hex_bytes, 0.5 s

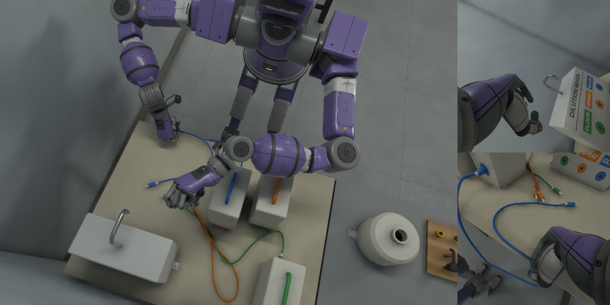R -142 1044 553, 34 87 37, -9 42 -90, 0, tips 18 36 107, 19 52 109, 7 44 67, -10 42 59. L -86 784 185, -29 69 -66, 80 55 22, 12, tips 17 -28 106, 17 -66 108, 7 -43 74, -10 -40 66. Base. Camera 1840, 5 91 41, 100 -5 0

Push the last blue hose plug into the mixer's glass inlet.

7948DE784800800800EF87F57528157D78ED81C8007FB8358007F483E800800800800800800E0A800800800800800800800800800800800800800800800
